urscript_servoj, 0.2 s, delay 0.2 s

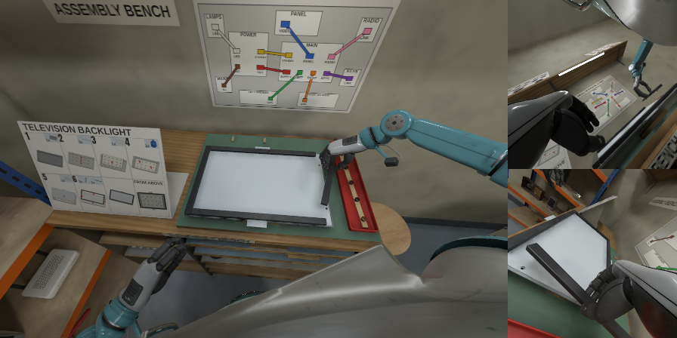R joints 10 73 -21 94 102 -52 -55, 407 -413 105, 0 0 -100, 62 78 0, 15, tips 15 33 124, 21 63 125, 4 62 125. L joints 52 54 -125 113 -105 -63 142, 302 97 112, 56 -66 -50, -32 38 -87, 18, tips 15 -31 124, 21 -64 125, 4 -63 125. Torso joints 384. Base. Head -20 52. Camera 114 -26 613, 58 -21 -79, -34 -94 0
servoj([0.1798, 1.2767, -0.3673, 1.6490, 1.7755, -0.9015, -0.9531]) # right
rq_move(216) # right
set_thumb([0.015, 0.033, 0.124]) # right
set_index([0.021, 0.063, 0.125]) # right
set_middle([0.004, 0.062, 0.125]) # right
servoj([0.9024, 0.9448, -2.1808, 1.9739, -1.8288, -1.1048, 2.4858]) # left
rq_move(208) # left
set_thumb([0.015, -0.031, 0.124]) # left
set_index([0.021, -0.064, 0.125]) # left
set_middle([0.004, -0.063, 0.125]) # left
set_torso([0.384])
set_base([0.000, 0.000, 0.0000])
set_head([-0.3476, 0.9058])

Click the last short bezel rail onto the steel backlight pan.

servoj([0.1845, 1.2524, -0.3804, 1.6989, 1.8121, -1.0244, -1.1470]) # right
rq_move(255) # right
set_thumb([0.016, 0.050, 0.118]) # right
set_index([0.020, 0.052, 0.122]) # right
set_middle([0.004, 0.055, 0.123]) # right
rq_move(209) # left
set_base([0.000, 0.000, 0.0005])
set_head([-0.3457, 0.9057])
